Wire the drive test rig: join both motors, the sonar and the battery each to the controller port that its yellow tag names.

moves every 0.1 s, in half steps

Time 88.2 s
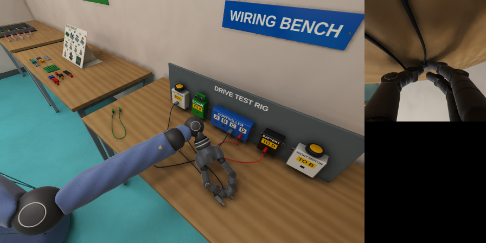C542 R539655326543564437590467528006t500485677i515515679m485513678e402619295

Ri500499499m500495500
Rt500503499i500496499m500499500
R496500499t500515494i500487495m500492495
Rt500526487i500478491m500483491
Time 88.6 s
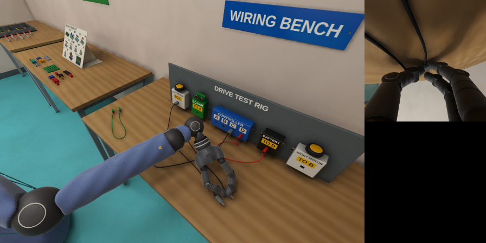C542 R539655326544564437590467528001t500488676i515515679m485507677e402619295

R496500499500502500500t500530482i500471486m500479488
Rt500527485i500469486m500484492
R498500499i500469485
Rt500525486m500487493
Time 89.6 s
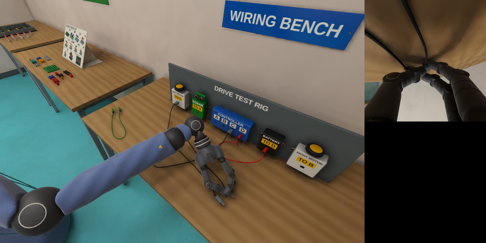C542 R539653327544564437590468530000t500491674i515516679m485500674e402619294

R493452525491482510500t500515493i500477490m500495497
R491454537485474515500t500510496i500481492m500499499
R491458547482466518500t500509497i500482493m500499500
R489462553480462519500t500513494i500479491m500496498
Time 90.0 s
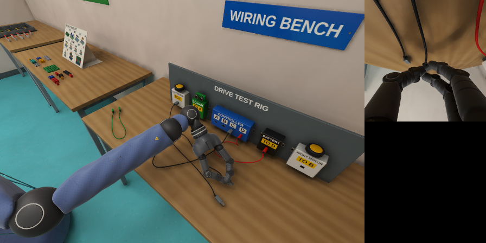C542 R538644334549563440585481549000t500490675i515516679m485502674e403617294

R488464555478460519500t500517492i500477490m500493497
R488466557476460518500t500520489i500475488m500491495
R488470557475460516500t500522488i500472487m500489494
R490474557473460513500t500525486i500470485m500487493
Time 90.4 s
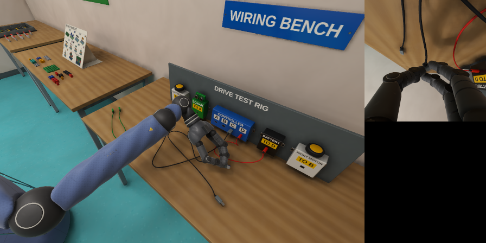C542 R536637347559559445567503574000t500491675i515516679m485501674e404616294

R490478555472460511500t500526485i500468484
R489480553473460509500m500487493
R489482553473460507500
R488486555472460504500
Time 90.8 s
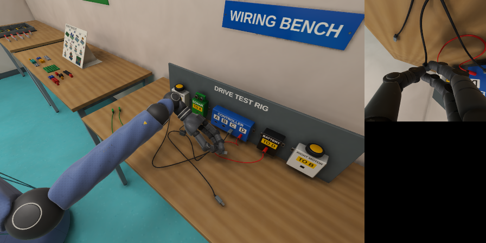C542 R534633359571552452541525588000t500491675i515515679m485500673e404614291

R488490555470460502500
R489492553471460500500
R489496553471460498500
R489500553472458496500
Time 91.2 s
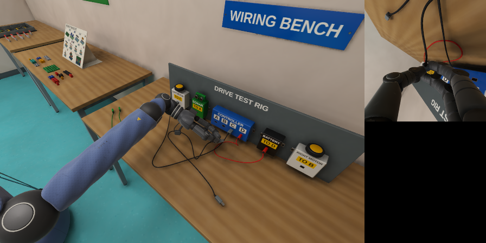C542 R532632372583542464514546588000t500491675i515515679m485500673e407606286

R488502555473458494500
R489504553474458490500e515440475
R489508553474458488500e512446479
R490514549475458486500e509458484
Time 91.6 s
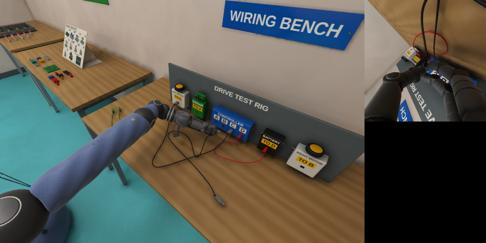C542 R531634383593532481495562578000t500491675i515515679m485500673e410593280

R492516550475458485500e505470489
R490518549478458483500e507480498
R491516545480462482500e502492501
R491514539484468483500e502498507
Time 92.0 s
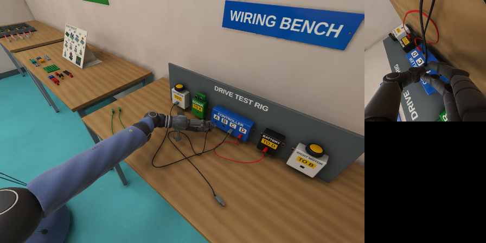C542 R529639396598519508480578559000t500491675i515515679m485500673e411588279

R494510529489476487500
R495504517495484490500
Rt500523488i500469485m500489494
Rt500517491i500473487m500493496
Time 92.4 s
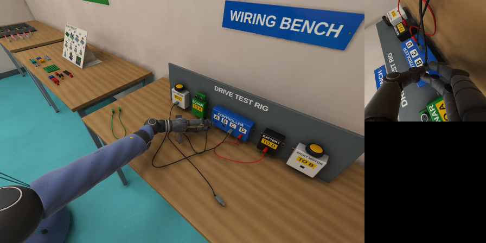C542 R529641401597512519479583552000t500491675i515515679m485500673e411587279

Rt500512495i500477490m500497499
Rt500508497i500480492m500499500
R501496498m500499500
R513500489t500510496
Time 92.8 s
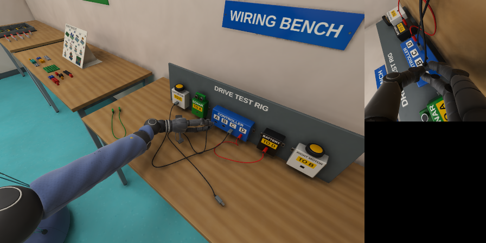C542 R529641401597512519479583552000t500489676i515515679m485501674e411587279

R526504482502498501500
R529504479
R524504482501498502500
R518504487
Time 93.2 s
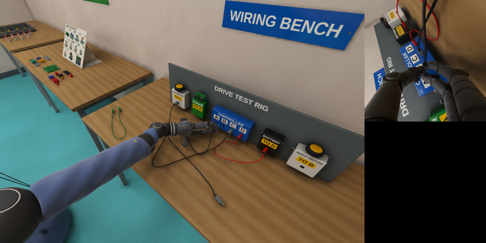C542 R535642397597513521478582553000t500489676i515515679m485501674e411587278

R515500490502500501500
R512500493
R511498497
R509496505
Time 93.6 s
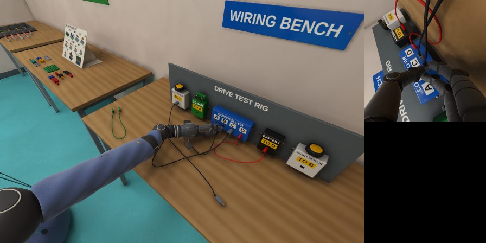C542 R539643396597513521477581554000t500489676i515515679m485501674e411588279

R505494510
R505494510
R508496509
R507496510
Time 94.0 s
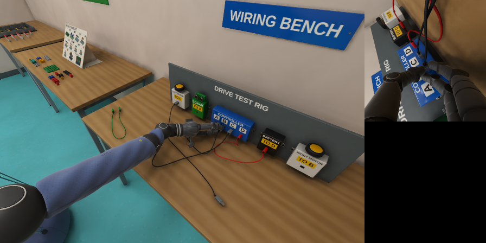C542 R541643398597513521477581554000t500489676i515515679m485501674e411589282

R507496512
R509496513t500512495i500480491m500497499
R511496513t500515493i500477489m500495497
R507496510t500518491i500475488m500493496
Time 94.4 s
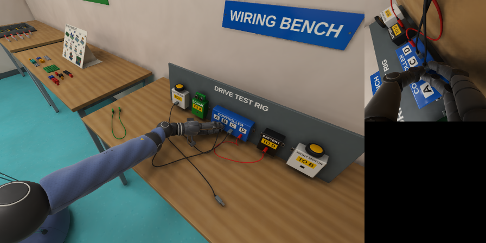C542 R542643399597513520478581554000t500490676i515514678m485501674e412590284

Rt500521489i500473486m500491494
Rt500524487i500470485m500489493
Rt500526486i500468484m500487493
Rt500519491i500477490m500491496
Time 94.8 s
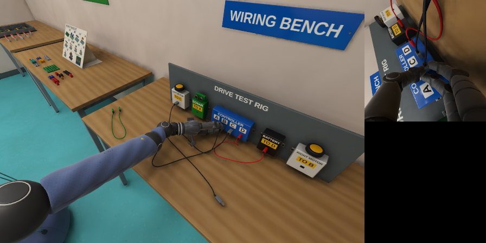C542 R542644400597513520478581554000t500490675i515514678m485499673e412590284

R499494502t500505498i500493498m500498499
R498494499t500499500i500501500m500501500
R498494499t500498500i500502500m500503500
R496494499500496500500t500497500i500503500m500504500
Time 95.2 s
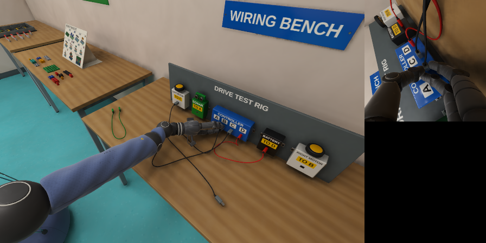C542 R542644400597513521477581554000t500488676i515517679m485500673e412590284

R490496493500492500500t500496500i500504500m500506501
R483496487502488501500t500494500i500504499m500511503
R482496484502486501500i500501499m500512503
R485496485500486500500t500497501i500498500m500510503
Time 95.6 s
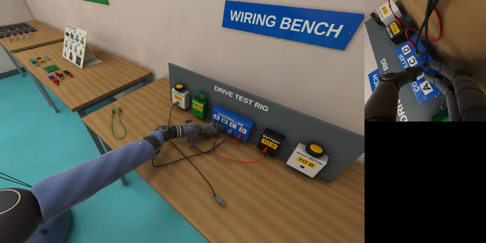C542 R540644398595514528473581552011t500482676i515520678m485511676e411588277

R488498490500486500500m500506502
R491498493500488500500i500498500m500504501
Rm500502501
hold
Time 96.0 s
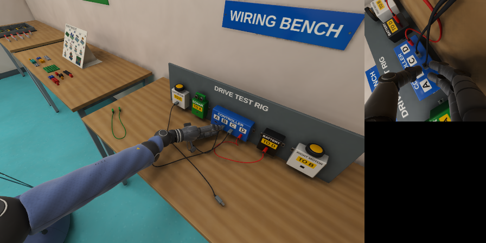C542 R538644396593514535469581550014t500481677i515518678m485517678e410586273

hold
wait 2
Rt500511498i500488497m500505500
hold
hold
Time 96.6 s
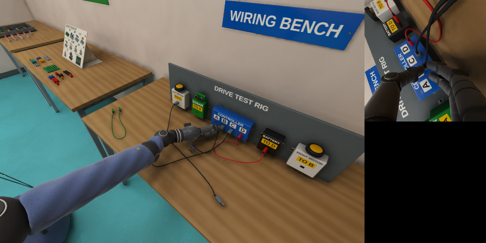C542 R538644396593514535469581550004t500489675i515510676m485521678e410586273

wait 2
Rt500501499
Rt500502499
Rt500502499
hold
Rt500501500
Rt500500501
hold
R498494499t500499500
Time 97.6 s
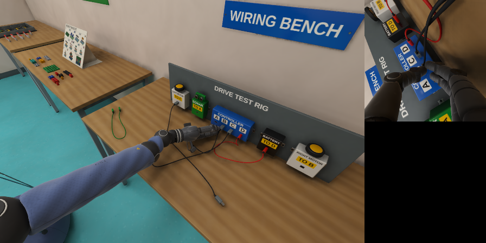C542 R538644396593514535469581550000t500493675i515508676m485522678e410586273

R501494502
R504494507t500499499
R507496512
R509496513
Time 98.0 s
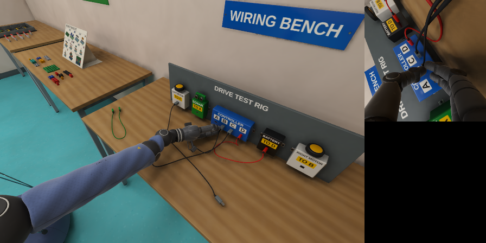C542 R539644397593514535469581550000t500492674i515506675m485522678e410586274

R514494517i500499500
R516496517t500501501
R515496521t500502502i500501502
R512498524t500504503i500502504
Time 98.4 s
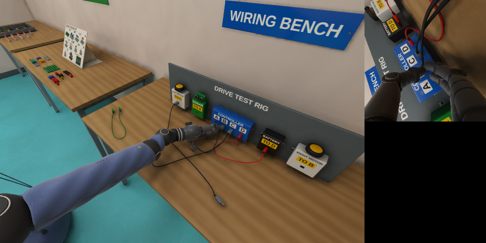C542 R540644397593514534470581550000t500491674i515505674m485522678e410587276

R514498523t500507502i500503504
R517498521t500506502i500504504
Rt500500498i500499499
Rt500499496
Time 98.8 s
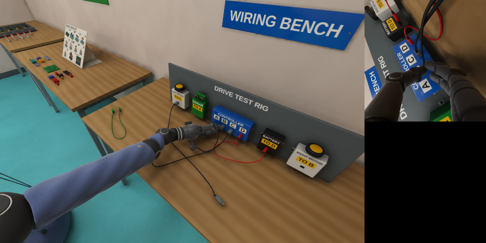C542 R540644398593514534470581550000t500493676i515507676m485522678e410587276

Rt500498494i500498498
Rt500501495i500498500
Rt500491504i500514506m500495500
Rt500491505i500512507m500499500
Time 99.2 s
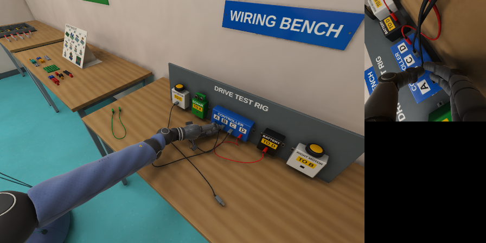C542 R540645399593514534469581550003t500487672i515504672m485522678e411588277

Rt500496503i500509505m500497498
R508488509501496498500t500501500i500507505m500497498
R505488506m500498499
R495488503
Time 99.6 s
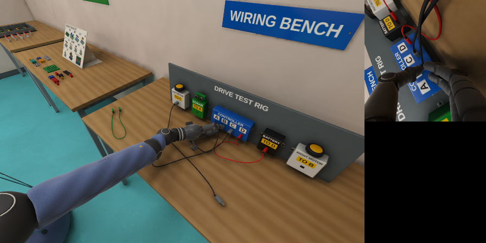C542 R541645399593514535469581549006t500482675i515504671m485518677e411587277

R485488502
R470488502504498501500
R456490502505498506500t500497502i500513505m500500502e499486483
R448490502511498513500i500509503
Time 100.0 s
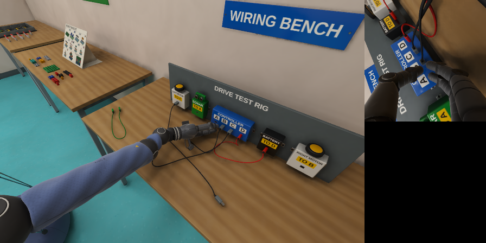C542 R535644400592515536467580550009t500484675i515513677m485518677e410585273

R446488501517498521500i500505501m500500501
R446488499521500529500
R448490500525500536500
R451492498526502541500
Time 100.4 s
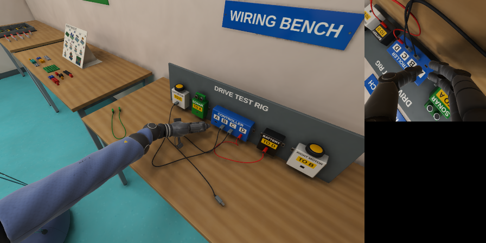C542 R523643400587528540452562562014t500481677i515518678m485518678e408579264

R454494495525506543500
R454494493525510545500
R457496490523514544500
R458496488519520541500
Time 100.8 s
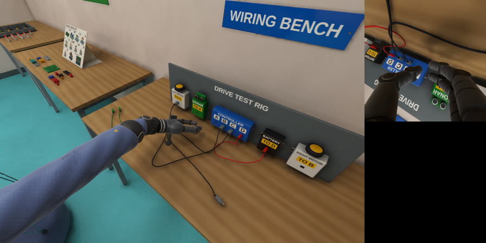C542 R513643398579546541442532575014t500481677i515518678m485518678e407574259

R461498485518524540500
R464498481518528540500
R467498476516532538500
R472500475513536535500
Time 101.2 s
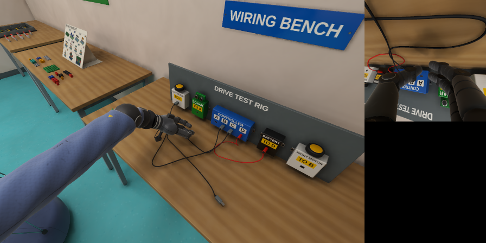C542 R505644394571562534453505588014t500481677i515518678m485518678e407573259

R475500472510540532500e514506539
R479500471507544527500
R485496471507546521500
R489496468506548516500
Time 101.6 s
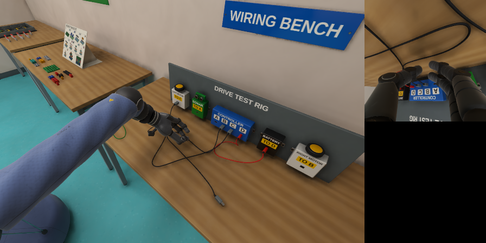C542 R501645387566573518483491598014t500481677i515518678m485518678e410574266

R491496466504552514500
R497494466504554507500
R499494468503550503500
R498496477502538501500e512506551
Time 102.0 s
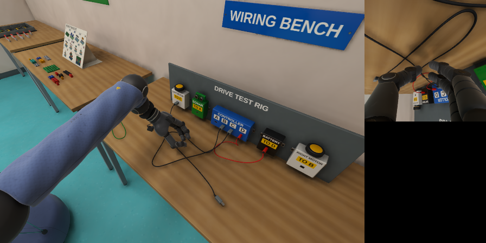C542 R500645379564577498520486597014t500481677i515518678m485518678e413578277

R499494487500524500500e510496536
R500494492501518498500e508492529
R499494489499516498500e509480526
R499494489499516498500e510466522
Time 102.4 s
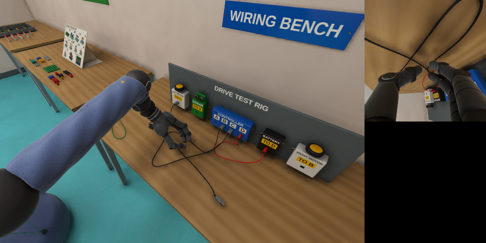C542 R501645377563577490533485593014t500481677i515518678m485518678e415574282

R498494491501516498500e510458522
R498494491501516498500e510454522
R499494489501516498500e509456526
R501494490501518496500e509456526
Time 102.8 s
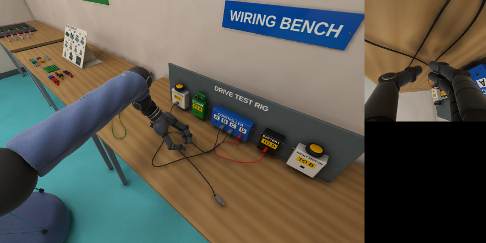C542 R501644374563576482545484588014t500481677i515518678m485518678e417564287

R501494490501518496500e510450530
R499492487501518496500e507450533
R500490485501518496500e505454533
R501490488502520494500e505450541
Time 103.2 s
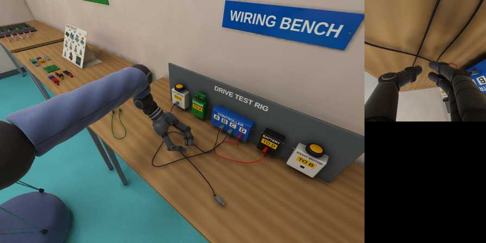C542 R502644371562574475556481581014t500481677i515518678m485518678e418553293

R502492486501526490500e504442557
R503490482501528488500e504440566
R504490480502530486500e502444573
R504488478502534484500e499448583
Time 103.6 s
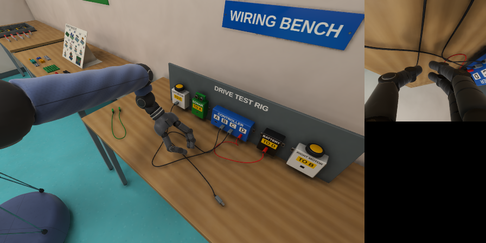C542 R504643367562569463569474568014t500481677i515518678m485518678e419539305

R505486483502530486500e498458580
R503490488501522490500e496472563
R500494492500514494500e497488545
hold
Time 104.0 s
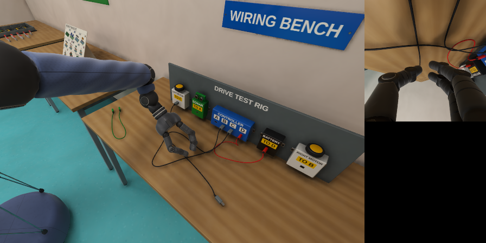C542 R505641364561564453577467554014t500481677i515518678m485518678e418531317

hold
R496494501
hold
B502500498
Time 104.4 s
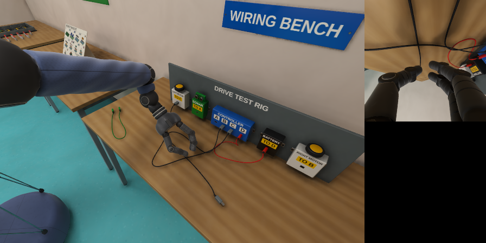C542 R505641364560564453577467554014t500481677i515518678m485518678e418531318

B509501492
B519501483
B528501474
B536501468
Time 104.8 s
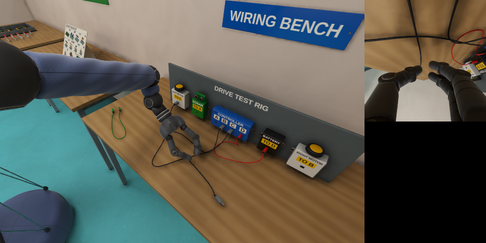C542 R509641358559564451579467551014t500481677i515518678m485518678e421531315

B542501463
B545501459
B545502459
B542502461
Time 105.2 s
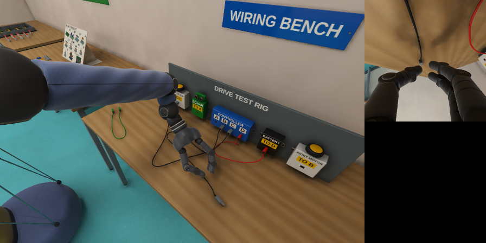C542 R522642337552564444585467541014t500481677i515518678m485518678e428531306

B538501465
B531501472
B522501480
B512500489
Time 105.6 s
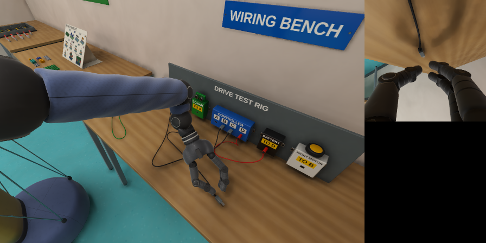C542 R529642322546564439589467533014t500481677i515518678m485518678e433531299

hold
hold
hold
hold
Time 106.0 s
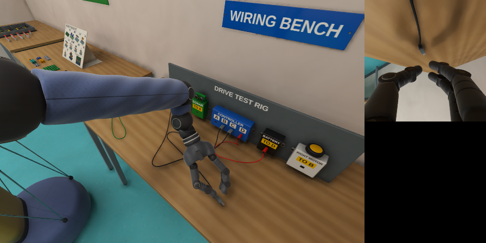C542 R529641321546564439589467532014t500481677i515518678m485518678e433531299

hold
hold
hold
hold
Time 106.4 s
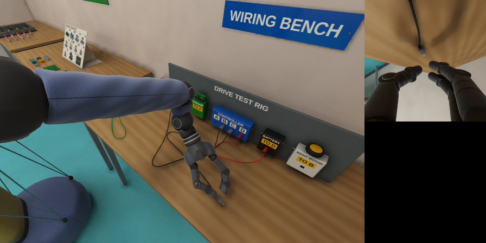C542 R530641321546564439589467532014t500481677i515518678m485518678e433531299

R501514498
R503532497500498500500
R503540497
R499536498
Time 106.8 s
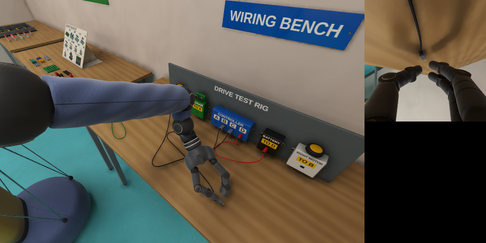C542 R531648320546564439589467533014t500481677i515518678m485518678e434535300

R498528499
R496520499
R496516499
R496516501e503512511
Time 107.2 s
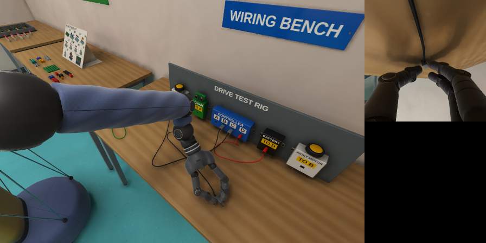C542 R531654320547564439588467533014t500481677i515518678m485518678e435538301

R498510501
R498502501
R498502499t500498501
Rt500497501
Rt500502501i500496500m500495500
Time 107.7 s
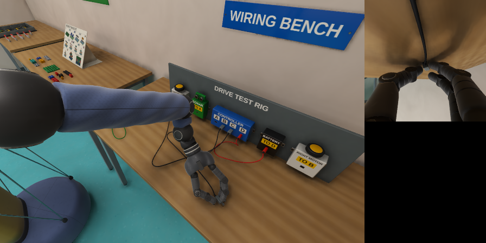C542 R530655320546564439589467533013t500483676i515518678m485518678e435538302

Rt500504501i500495500
Ri500495500m500495500
Rt500499500i500494500m500494500
R498502499t500499500i500499500m500494500
